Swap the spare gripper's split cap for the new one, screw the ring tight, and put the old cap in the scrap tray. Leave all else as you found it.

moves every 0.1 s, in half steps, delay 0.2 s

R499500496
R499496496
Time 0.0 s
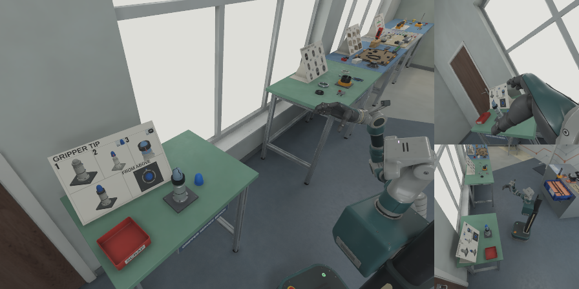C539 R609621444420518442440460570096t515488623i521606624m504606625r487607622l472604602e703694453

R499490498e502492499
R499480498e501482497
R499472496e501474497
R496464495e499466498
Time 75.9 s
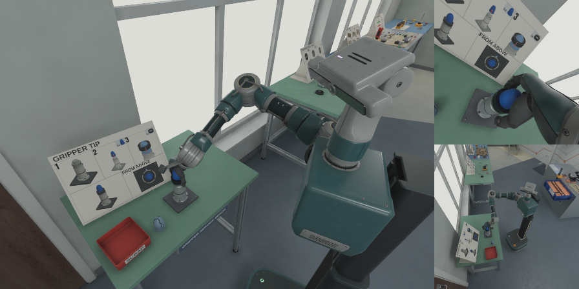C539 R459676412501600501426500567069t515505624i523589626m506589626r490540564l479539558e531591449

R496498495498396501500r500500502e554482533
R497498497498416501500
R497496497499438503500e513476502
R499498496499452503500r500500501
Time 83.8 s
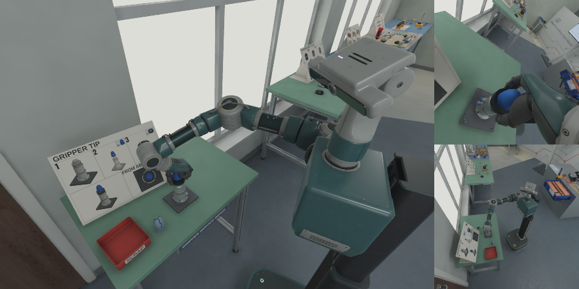C539 R460676412501600500578499563053t515509625i524579626m506576626r490542556l478542551e511605427

R499498498501410502500t500496500i500505500m500506500r500500501l500500501
R500498500501390502500t500494500i500508500m500513500r500500503l500499504
R500500500500382500500t500497500m501512499r500499503l500499503e535460544
R500498500500382500500m500505500r500498506l501498505
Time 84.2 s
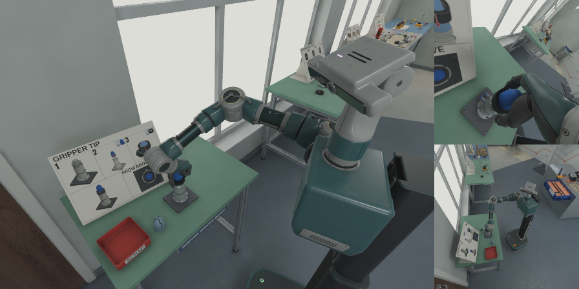C539 R459676412500600500527500596064t515505625i524585626m506584626r490542557l478541552e515596432

R499498498500382500500t500501500l501500503e553466557
R499498496500382500500r500500504l500500503
R498498494500382500500m500499500r500500502l500500502e567478561
R499498496501382502500r500500502e570482556
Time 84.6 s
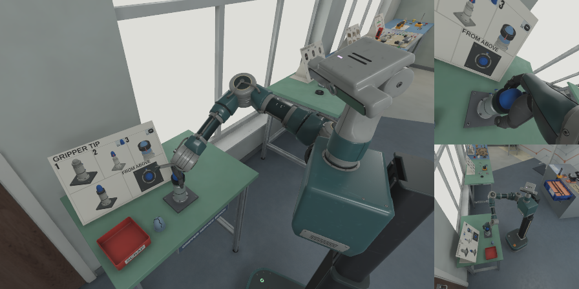C539 R459676413501600500452500588069t515505625i524588626m506589626r490540563l478540557e522589441

R499498496499384503500r500500502
R498498494498390501500l501500501e552480532
R497496497498418501500r500500501
R494496495499450503500l501499501
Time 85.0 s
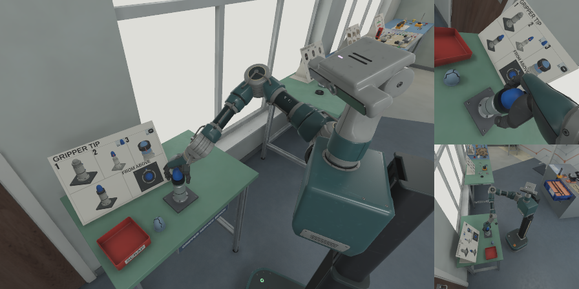C539 R459677412502600501400501509068t515505625i524588626m506589626r490540566l478540559e539584453

R497498497501466502500
R499500496500470500500
R500500494499470498500
R498500494500470500500
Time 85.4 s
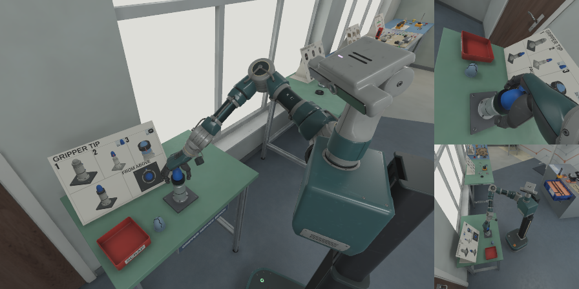C539 R459676412500600501402501480068t515505625i524588626m506589626r490540566l479539560e540581453

R498498494501470502500e497498497
R499498496500468500500r501500501
R501498496502460499500e533594551
R503500497502452499500e534612548
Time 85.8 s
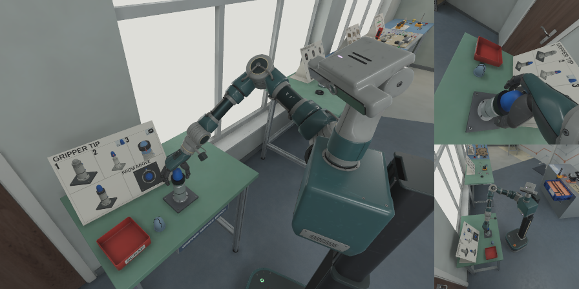C539 R458676412500600501409500459068t515505625i524588626m506589626r490540566l479539560e538576450

R503500501502448499500e522608531
R502498499500448500500
R501500497500440500500r499500500
R499500496500422500500
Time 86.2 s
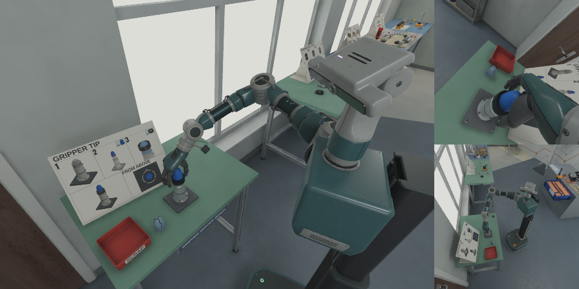C539 R458676411501600501429501430068t515505625i524588626m506589626r491540567l479539560e544596459

R499500496500406500500e447544464
R501500496501394502500r500500499
R503500495501386502500e413520431
R505502494502380499500
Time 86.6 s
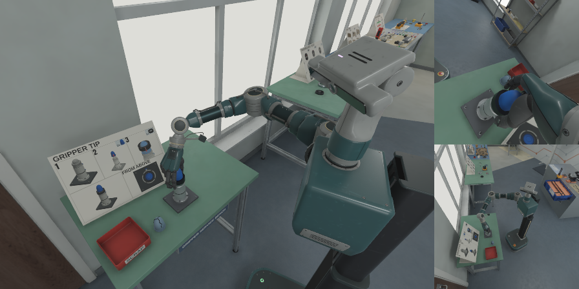C539 R458676411500600500481501402068t515505625i524588626m506588626r490540567l479539560e538608456

R505500496502380499500
R507500496504380499500e422496405
R508500498504382499500e437488411
R506498498504398501500e452490433
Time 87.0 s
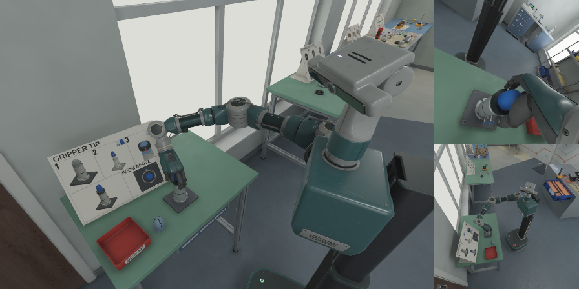C539 R459676410500600499563499422068t515505625i524588626m506588626r490540566l479539560e520612440

R504498501504422501500
R503498501504456501500
R502498499504484499500
hold
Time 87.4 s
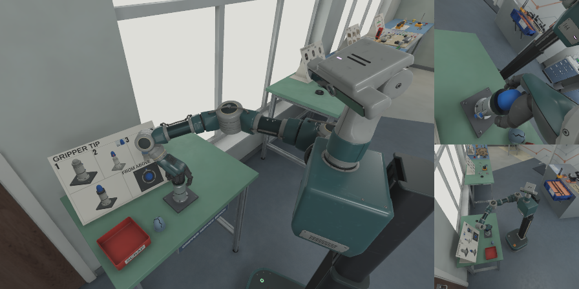C539 R459676411500600499598500480068t515505625i524588626m506588626r490540566l479539560e511609426

hold
Rt500502500i500498500m500497500
R502498499500502500500t500508500i500493500m500492500
Rt500511500i500489500m500488500
Rt501500500i500489500m500493500
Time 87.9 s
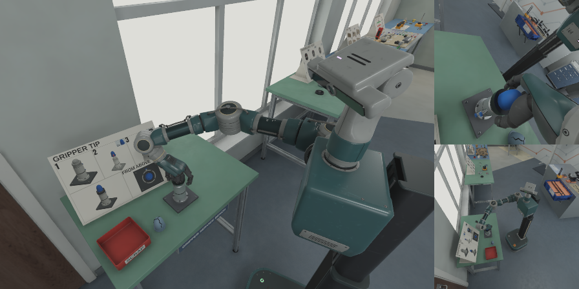C539 R459676411501600500598499482066t515506625i524587626m506587626r490540566l479539560e511609426

Rt501505500i500501500m500500499l500500499
R503498497501506502500t502516498i499499499m500498498r500500497l500500498
R501498497501528502500t502527496i499493498m500492497l501500497
R501500497500556500500t502528496i499491499m500491498r500500497e509506516
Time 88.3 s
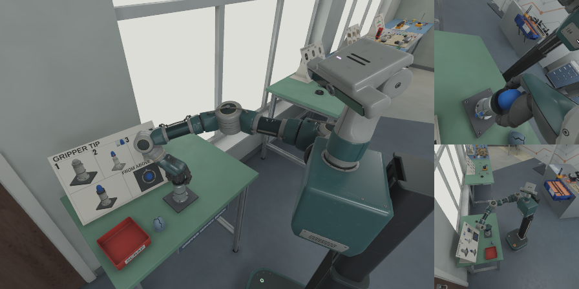C539 R459676411501600500598499481055t515508625i524578626m506578625r490540566l479539559e511609426

R501498497500584500500t504531494i499485498m500488498r500500497l501501497
R501498497500604500500m500488498r500500497
R501498497500614500500r500500497l500500498e557508576
R499498498500616500500t506530494i499487498m500490498r500500497l500500498
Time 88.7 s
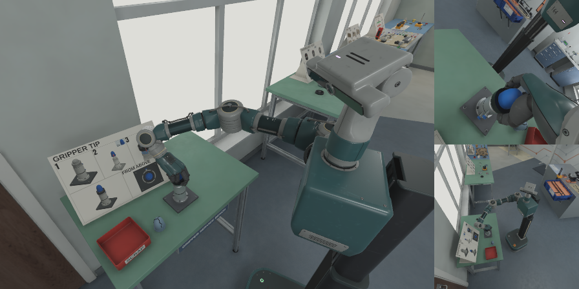C539 R458676411500600501584501446049t513513624i524579625m506576624r490540562l479539556e514610431

R499496498498614501500t506528495i499488498l500500498e582496581
R501496497499614503500t507526495i498489498m500491498r500501498l500501498
R503496497499614503500t507525496i498490499m500492498e586478567
R505496496498608501500t507523496m500493498r500501499l500501499
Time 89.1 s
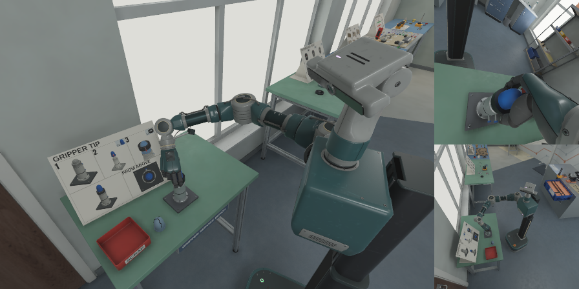C539 R458677411501600502517501401049t512512624i524578625m506575625r490540559l479540553e528610448

R506496494498590501500i499491499r499501499l500501499
R506496492498572501500t507522497
R505496490498564501500i499490498r500501499l500501499e512440505
R505498488500560500500e495416489
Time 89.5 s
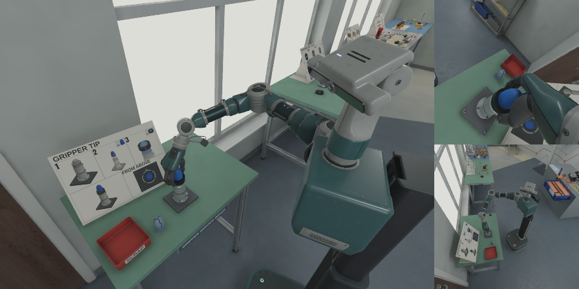C539 R458677412501600501444502417050t512512624i523578625m506576625r490541557l478541552e543605459

R505498488500554500500
R507496487500548500500t508523496i499490499m500492498r499502499e488444483
R507498487500544500500t509525496i499489499m500491498e496480495
R507498487498544501500e504518507
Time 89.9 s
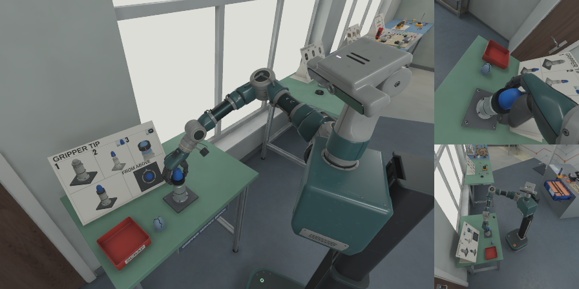C539 R458677413501600501414501449050t512512624i523578625m506576624r490542556l478542551e544590458

R507498487498550501500t509525496e511548515
R505498490500566500500i499487498e504556511
R505498490500582500500i499487498e482542495
R503498489500596500500e457526478
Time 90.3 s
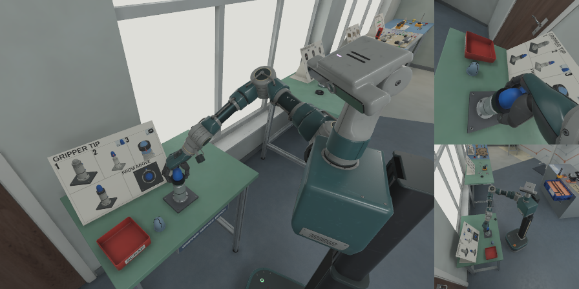C539 R458677413501600501401501487049t513513624i523579626m505577625r489543556l478542551e545594459

R503498489498606501500t506523496e441520464
R501498491498612501500e428520451
R501498491500614500500e423518440
R500498492502604499500
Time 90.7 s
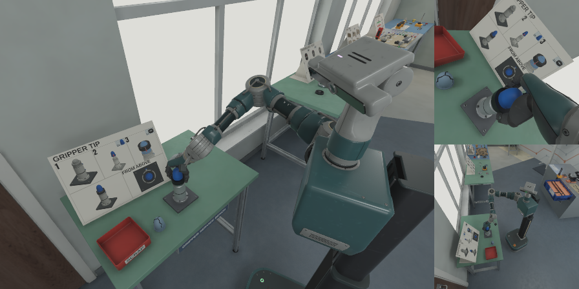C539 R459677413501600501412500548049t514513625i523580625m505576625r489543556l478542551e537598455

R500498492502590499500
R498498492500576500500
R498498494500566500500e468518464
R498498494500560500500
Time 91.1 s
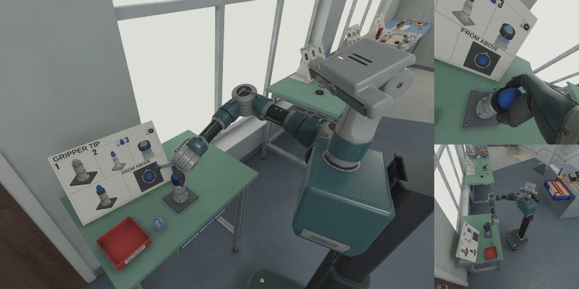C539 R460677413501600501476499597049t514513625i523579625m505576625r489543556l478542551e522604442

R498498494500558500500
R499498496500556500500e472484465
R501498496501554502500
R499498496501540502500t510522496i498488498e482486476
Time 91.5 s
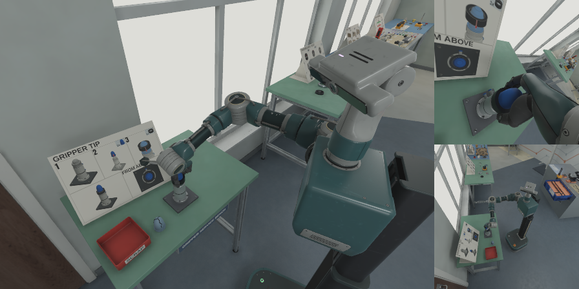C539 R460677412501600500514499599049t513513624i524579625m506577625r489543556l478542551e518607437

Rt512521497
Rt513520497
hold
Rt512518498i498489499m500493498
